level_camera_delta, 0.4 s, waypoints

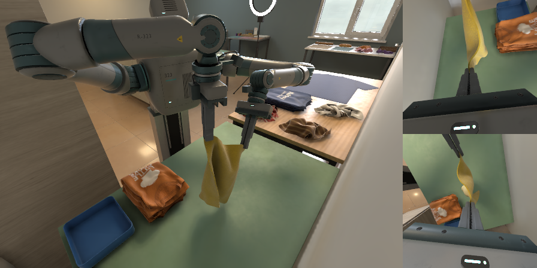R 8 308 435, 0 100 -1, 33 0 -94, 3. L 147 447 556, -28 80 -53, -80 11 59, 3. Base. Camera 699, -2 57 82, 100 4 0

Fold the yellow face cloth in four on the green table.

R506516510500475500497 L516482526517503489497 B500500500
